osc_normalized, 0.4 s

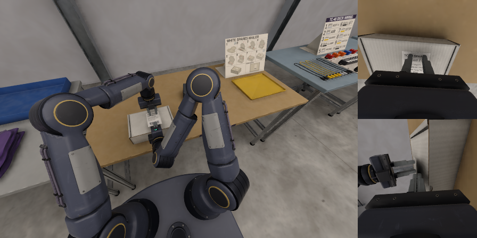R 435 -18 95, 96 -1 -26, -26 0 -96, 0. L 529 -21 91, 3 0 -100, -1 -100 0, 26. Base. Head -18 52. Camera 44 -23 622, 58 -19 -79, -31 -95 0

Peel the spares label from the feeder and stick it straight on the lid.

[-0.002, 0.002, 0.001, 0.000, 0.000, 0.000, 0.78, -0.001, 0.000, -0.022, 0.000, 0.000, 0.000, 0.53, 0.000, 0.000, 0.000, 0.000, 0.000]
